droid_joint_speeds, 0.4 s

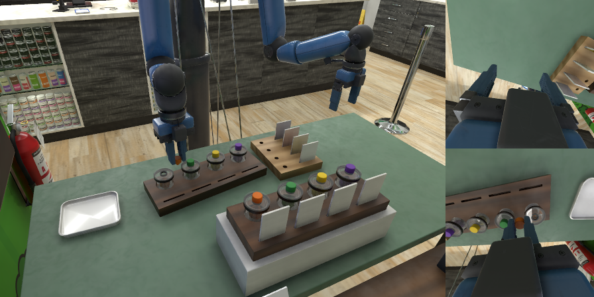R joints 20 -4 114 0 -111 -16, 386 -324 983, 0 0 -100, -6 -100 -1, 20. L joints 12 7 108 0 -114 -12, 455 296 1012, 0 0 -100, 0 -100 0, 94. Torso joints 830. Base. Camera 1001 -597 1466, -68 47 -56, 56 83 1

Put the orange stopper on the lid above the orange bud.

[0.28, -0.04, -0.08, 0.00, 0.13, -0.28, 1.00, 0.00, 0.00, 0.00, 0.00, 0.00, 0.00, 0.00, 0.000, 0.000, 0.000, 0.000]
